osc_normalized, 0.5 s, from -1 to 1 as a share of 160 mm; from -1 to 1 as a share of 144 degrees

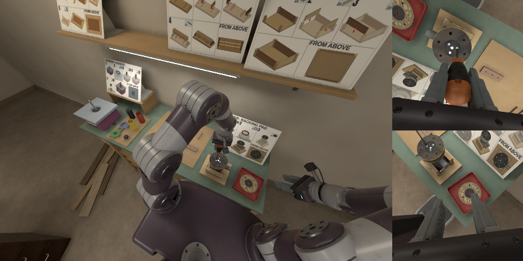R 324 -245 380, 33 47 -82, 82 -58 -1, 44. L 398 64 331, 1 0 -100, -23 97 0, 33. Base. Camera 10 30 975, 55 25 -80, 42 -91 0

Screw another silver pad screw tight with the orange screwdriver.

[0.000, 0.000, 0.000, 0.000, 0.000, 0.000, 0.07, -0.004, -0.013, 0.000, -0.005, -0.001, 0.415, 0.99, 0.000, 0.000, 0.000]
